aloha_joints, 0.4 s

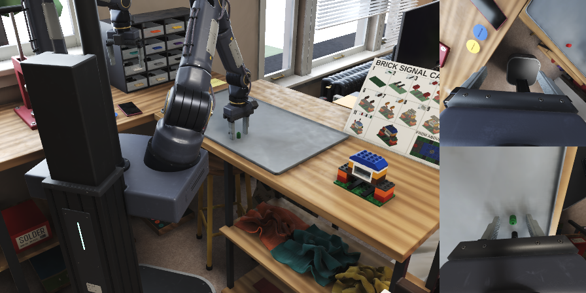R joints -21 48 -39 109 17 28 102, 434 -247 23, 0 0 -100, -84 54 0, 56. L joints -20 17 -9 98 -18 71 19, 433 187 268, 0 0 -100, 0 -100 0, 110. Torso joints 528. Base. Camera -863 -586 700, 84 27 -48, 29 -96 -3
[-0.352, 0.294, -0.150, 1.703, -0.317, 1.239, 0.325, 1.00, -0.375, 0.842, -0.682, 1.909, 0.298, 0.492, 1.774, 0.51, 0.528, 0.000, 0.000, 0.000]

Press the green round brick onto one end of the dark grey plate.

[-0.352, 0.294, -0.150, 1.703, -0.317, 1.239, 0.325, 1.00, -0.375, 0.845, -0.683, 1.907, 0.299, 0.495, 1.778, 0.03, 0.528, 0.000, 0.000, 0.000]
